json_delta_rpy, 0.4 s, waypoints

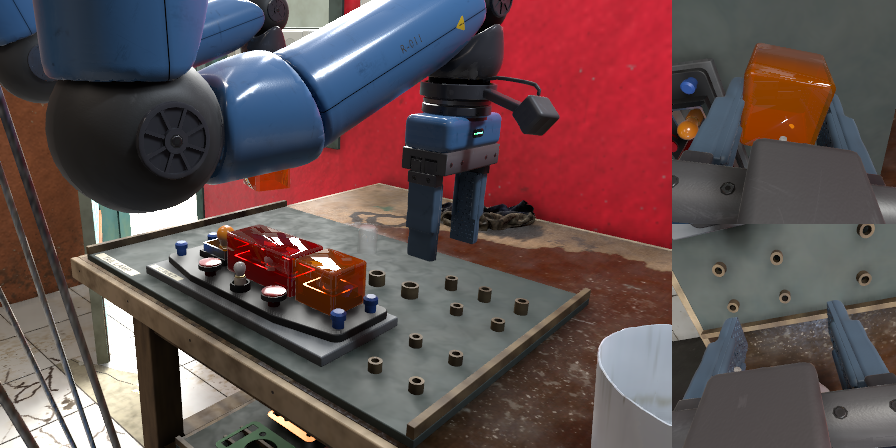R 372 -269 139, 0 0 -100, 100 -10 0, 65. L 514 121 142, 1 0 -100, 92 -39 1, 57. Base. Camera -122 -510 320, 76 58 -30, 61 -79 3

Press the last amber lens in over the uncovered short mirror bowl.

{"right": {"position": {"x": 0.0, "y": 0.1, "z": 0.0}, "rotation": {"roll": -0.1, "pitch": -0.1, "yaw": 0.1}}, "left": {"position": {"x": -138.1, "y": -57.9, "z": -12.7}, "rotation": {"roll": -0.1, "pitch": 0.6, "yaw": 18.3}, "grip": 0.50}, "base": {"forward": 0.1, "left": 0.1, "turn_left": 0.0}}
